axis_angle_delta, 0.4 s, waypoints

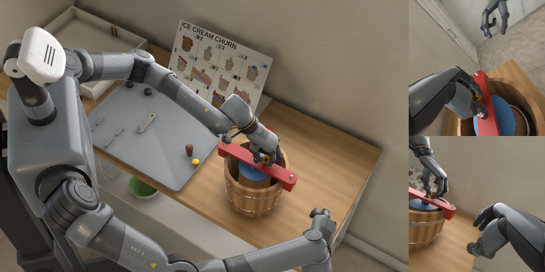R 692 -236 244, 5 49 -87, 68 62 38, 39, tips 17 19 124, 26 75 125, 6 75 124, -13 40 67. L 631 21 242, 2 0 -100, -83 56 -2, 17, tips 16 -32 122, 25 -62 124, 6 -69 125, -14 -43 57. Base. Camera 260 -834 1572, 12 59 -79, 97 -23 -2

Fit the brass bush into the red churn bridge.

right position: 0.2 0.1 -0.2; rotation: -0.11 0.99 0.02 0.1; gripper: 3.9; thumb: 0.0 0.0 0.0; index: 0.0 0.0 0.0; middle: 0.0 0.0 0.0; ring: 0.0 0.0 0.0
left position: 0.2 0.0 -0.6; rotation: -0.05 -0.01 1.00 14.7; gripper: 0.2; thumb: -0.1 -0.2 0.0; index: 0.0 0.0 0.0; middle: 0.0 0.5 -0.1; ring: 0.0 0.1 0.2
base: 0.0 0.0 0.1
